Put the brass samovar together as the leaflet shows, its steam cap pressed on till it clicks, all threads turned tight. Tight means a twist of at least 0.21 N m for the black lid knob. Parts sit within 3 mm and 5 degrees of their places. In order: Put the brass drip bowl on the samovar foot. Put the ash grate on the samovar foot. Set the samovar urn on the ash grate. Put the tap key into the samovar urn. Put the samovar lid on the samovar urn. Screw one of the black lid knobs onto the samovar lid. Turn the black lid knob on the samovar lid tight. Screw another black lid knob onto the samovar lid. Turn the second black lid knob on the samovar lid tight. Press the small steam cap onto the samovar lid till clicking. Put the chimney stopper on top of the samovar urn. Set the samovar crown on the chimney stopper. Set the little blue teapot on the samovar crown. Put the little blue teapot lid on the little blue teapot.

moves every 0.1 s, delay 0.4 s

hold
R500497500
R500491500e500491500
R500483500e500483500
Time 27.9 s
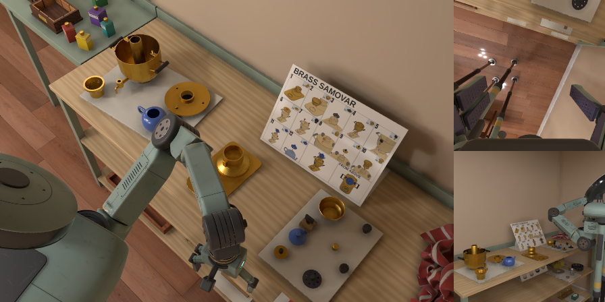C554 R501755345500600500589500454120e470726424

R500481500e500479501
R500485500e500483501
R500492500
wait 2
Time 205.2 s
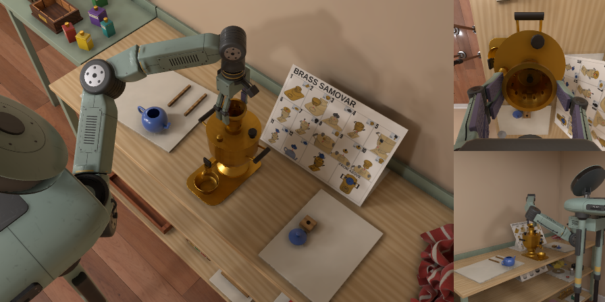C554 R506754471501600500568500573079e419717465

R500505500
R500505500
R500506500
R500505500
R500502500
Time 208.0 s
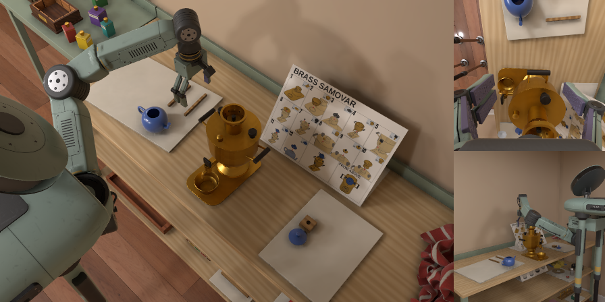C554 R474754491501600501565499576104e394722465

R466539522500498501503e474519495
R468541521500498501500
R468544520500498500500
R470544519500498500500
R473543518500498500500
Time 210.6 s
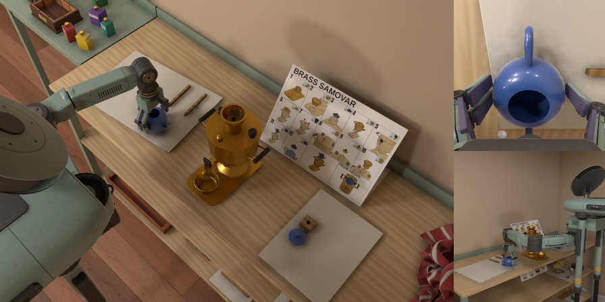C554 R435818514500600500559500581107e362757460

R500500500500500500490
R500500500500500500490
R500500500500500500490
hold
hold
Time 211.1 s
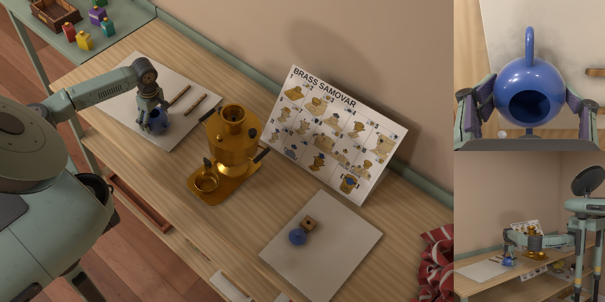C554 R435818514500600500559500581096e362757460

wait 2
R502485498
R505468497
R510455494500501500500
R514449490500502500500
R519447488500502500500
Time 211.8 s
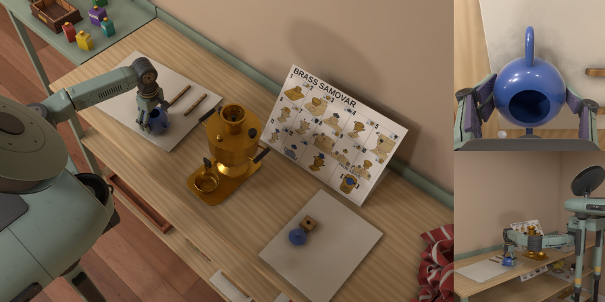C554 R435816514500600500559500581095e362756460

R521447486500502500500
R523449485500502500500
R524449485500502500500
R526452484499502500500
R528454482
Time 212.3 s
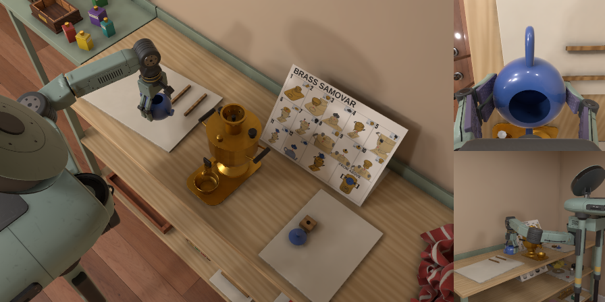C554 R442793510500600501561499580095e365745461

R531455480500502500500
R532457479
R535460477500502500500
R538464476500502500500
R540470475500502500500
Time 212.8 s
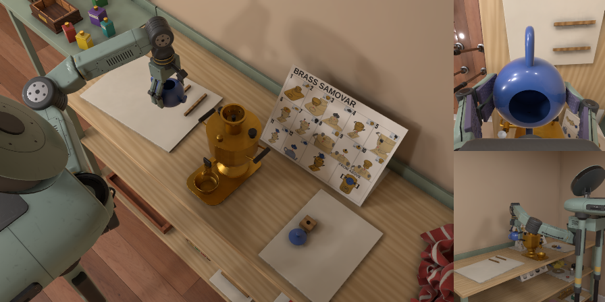C554 R458765500500600500563500577095e379729463

R542476473500502500500
R544483471
R546490470500502499500
R547499470
R545507472500502499500
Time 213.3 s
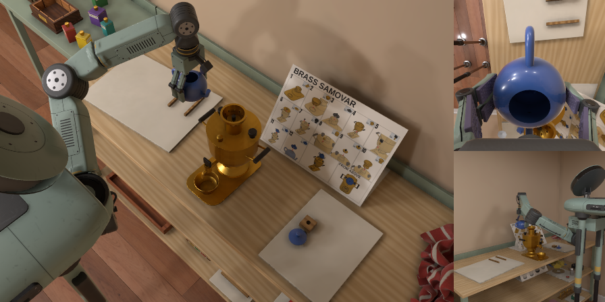C554 R479747488499600500566500575095e398718464

R536510477
R525510483
R512506491
R504502498500501500500
hold
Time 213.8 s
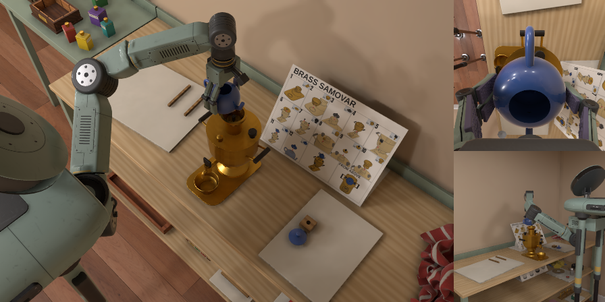C554 R501747474500600500568500573095e415715464

hold
hold
R500501500
R500503500
R499504501
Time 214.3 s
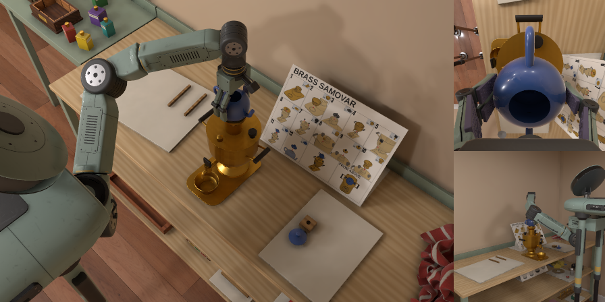C554 R506749471500600500569500572095e420716464

R499504501
R500505500
R500505500
R500505500
R500504500
hold
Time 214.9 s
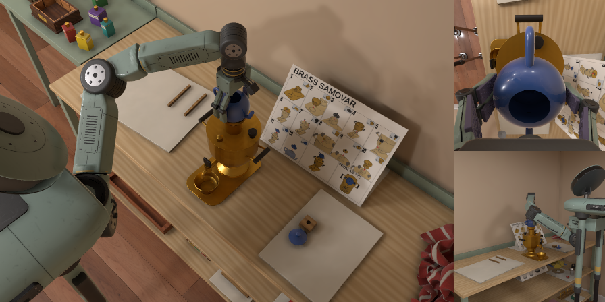C554 R506751472500600500569500572095e420716465

hold
hold
hold
hold
hold
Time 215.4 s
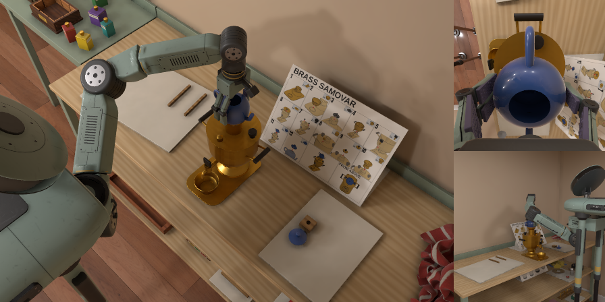C554 R506753472500600500569500572095e419717465

R499500499
hold
hold
hold
R500500500500500500514
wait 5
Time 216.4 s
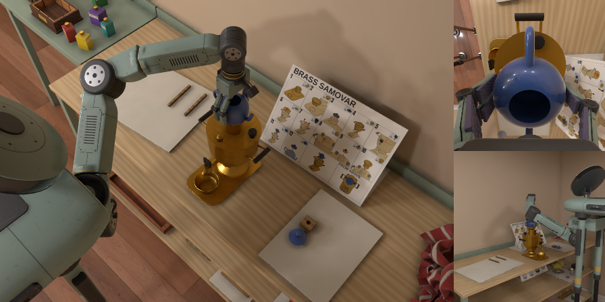C554 R506753471500600500569500572097e419717465

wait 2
R500488500
R500476500
R500468499
R502467498501501500494
R509471488500503500500
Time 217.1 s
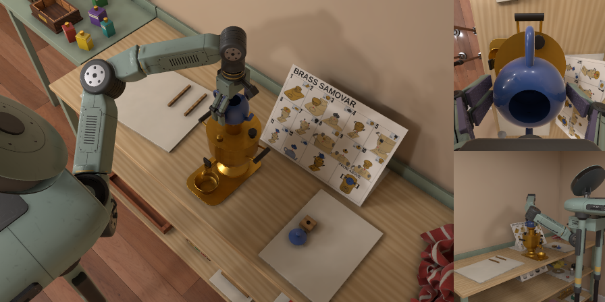C554 R506753471500600500569500572109e419717465

R516477475500507500487
R523484465500510500500
R528489459500511500489e532498490
R530496456500511500500e535501490
R529503457500511500487
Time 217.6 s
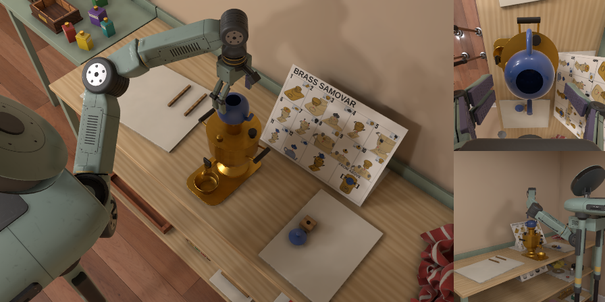C554 R508737468500600500571500570101e426710460

R528510458500512500500
R528517458500512500488
R527525460500512500500
R525529464500511500488
R523533467499512499500
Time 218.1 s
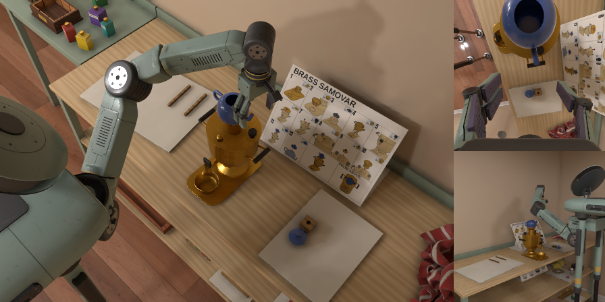C554 R522734449500600501583500556084e440710456

R521537469499512499487
R519540471500511500500
R518542474500511500487
R516544475499512499500
R515545478499512499488
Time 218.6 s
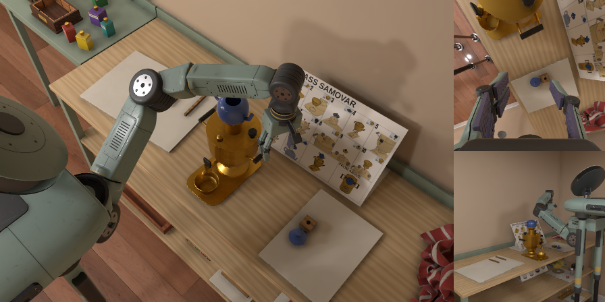C554 R537747428500600501593500536064e455715453

R514547479500512499500
R514548480500511500488
R513548481500512500500
R512549483499512499493
R511549484499511499500
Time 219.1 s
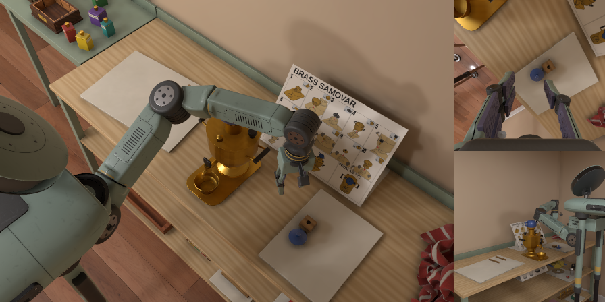C554 R546770415500600500599500515045e466726452

R509548485500511500500
R507539488500509500500
R505527493500507499500
R503514497
hold
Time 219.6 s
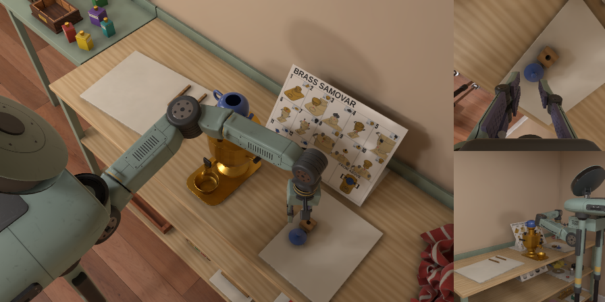C554 R554799404500600500600500492030e477742449

hold
hold
hold
R500508500500500500496
R500515500500500500493
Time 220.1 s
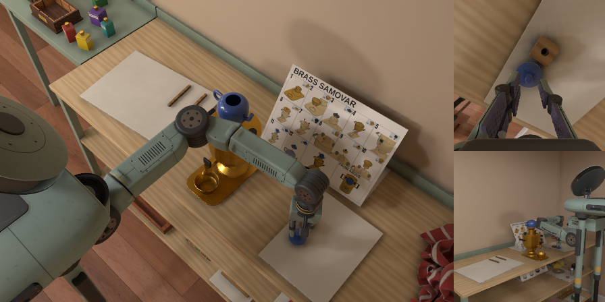C554 R556809402500600500599500483030e479746449

R500518500
R500515500
R500509500
R500503500
hold
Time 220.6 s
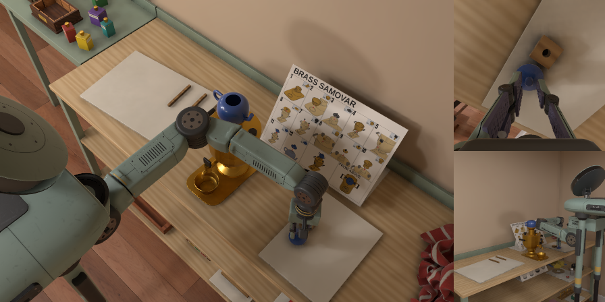C554 R556813402500600500599500484023e479748449

R500499500500500500477
hold
R500500500
hold
hold
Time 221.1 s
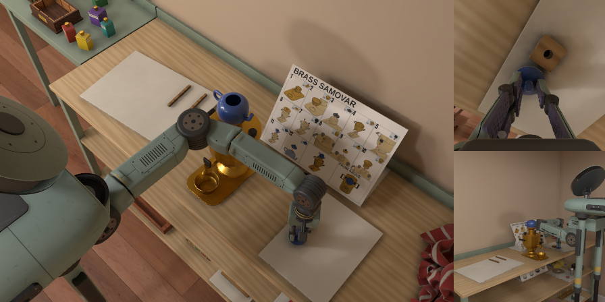C554 R556816402500600500599500483022e479749449

hold
hold
hold
hold
hold
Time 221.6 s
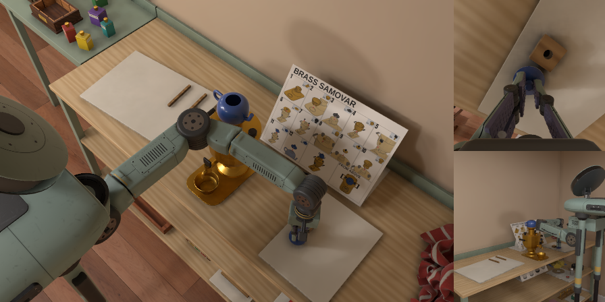C554 R556816402500600500599500484012e479749449

R500487500
R500473500
R499459501
R497452502
R495447504
R493446505
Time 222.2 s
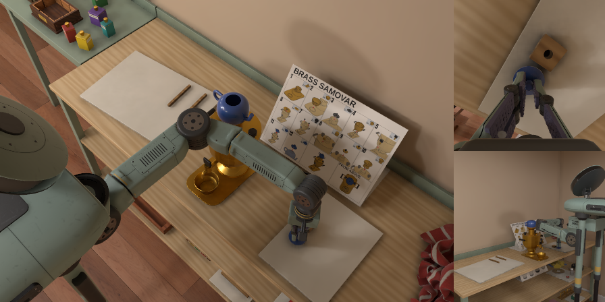C554 R556814402500600500599500483011e479749449

R489446507500499501500
R486447510
R483448513500499500500
R480452515
R477453519
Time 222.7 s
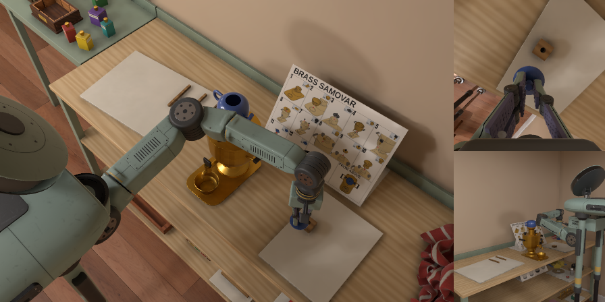C554 R554789403501600500599500483011e476736448

R474456522
R472459524
R470462527500499501500
R468466530
R467469533
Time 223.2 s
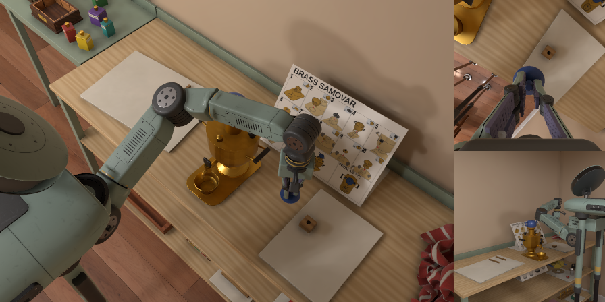C554 R544761410501600500599499485011e466724451

R467473536
R467477538
R468481542e466495511
R469484544501499501500e464493508
R473488547e465493506
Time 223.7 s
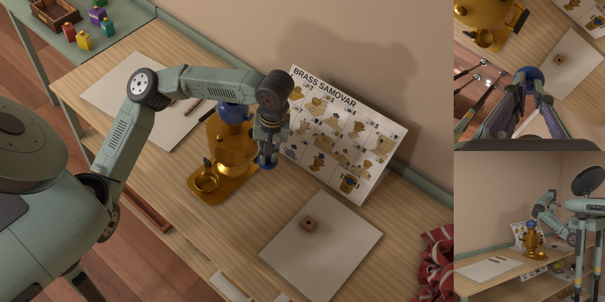C554 R525740426501600500599499486011e447715457

R477492550e468493504
R485498552e477497503
R492502551500499500500e487501503
R499505543e496503502
R504506531
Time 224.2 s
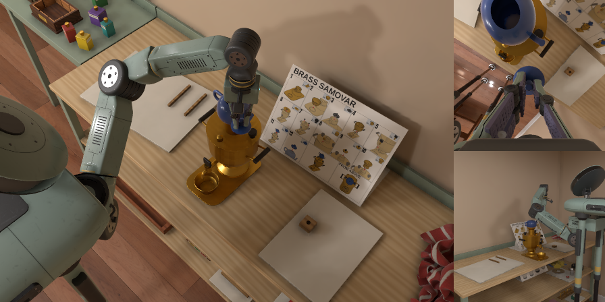C554 R510731446500600501599500487011e431713461

R504504516
hold
R501500500
hold
hold
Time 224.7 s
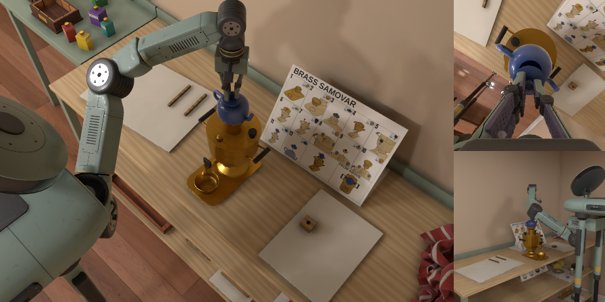C554 R505732471500600500599500487011e426713462

R501501500
R501502500
R501504500
R500505500
R500505500
R500505500
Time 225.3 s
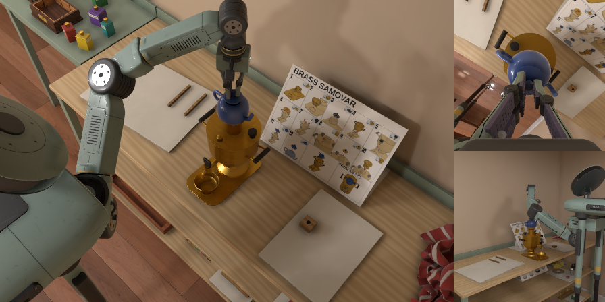C554 R506733471500600500599500487011e426713462

R500506500
R500504500
hold
hold
R500500500501500500512
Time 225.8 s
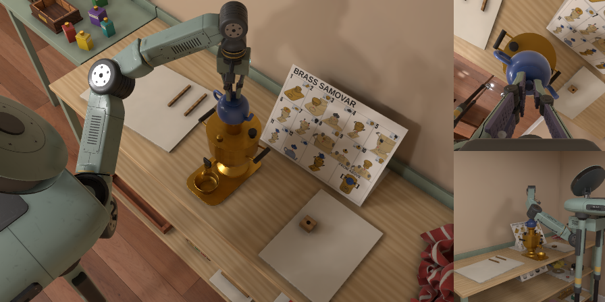C554 R506735471500600500599500487011e426715463

hold
R500500500500500500500
hold
R500498499500500500513
R500491499
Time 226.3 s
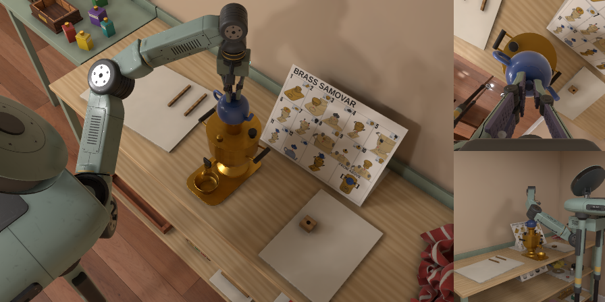C554 R506736471500600501599500488015e425715463

R500485499500500500524
R499483499e502488492
R495485496500500500522e496487492
R487490488e487490495
R481495480500500500522
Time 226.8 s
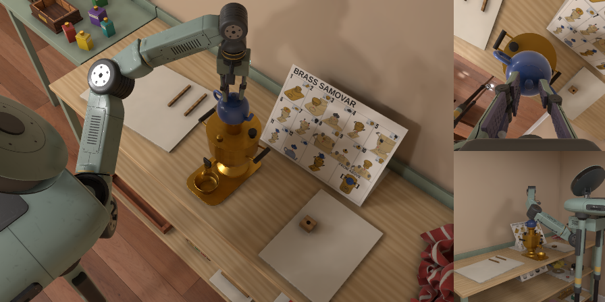C554 R506734471500600501599500488038e426713462

R477499477
R476500476500500500523
R475500475
R475500474499500501521
R476500474
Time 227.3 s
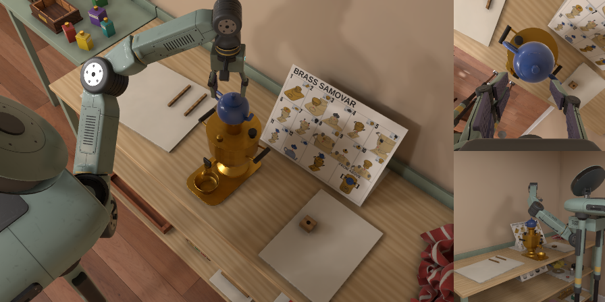C554 R500728465501600501599500488073e419709460

R477500476499500500519
R479500479
R484500484
R492500491
hold
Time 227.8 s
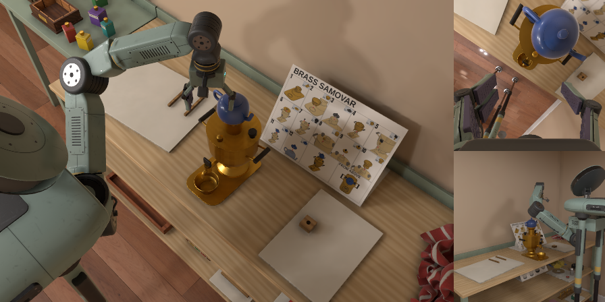C554 R488728451501600502599500488106e406709459

hold
hold
hold
hold
hold
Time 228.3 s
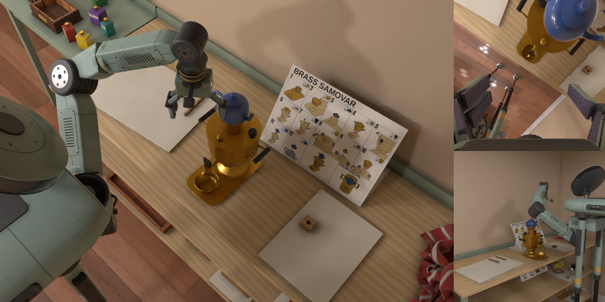C554 R483728445501600501599499488115e403709459

hold
hold
hold
hold
hold
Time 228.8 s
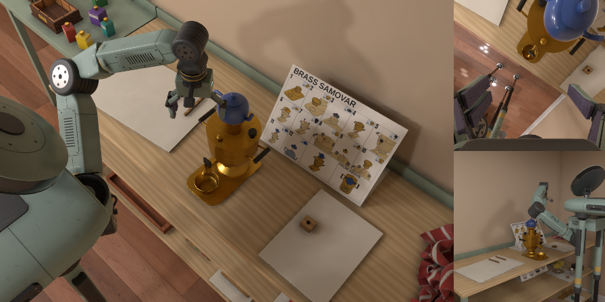C554 R483728445501600501599499488115e403709459

hold
hold
hold
hold
hold
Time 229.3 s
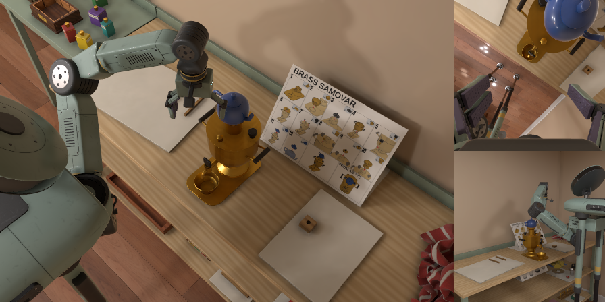C554 R483728445501600501599499488115e403709459

done
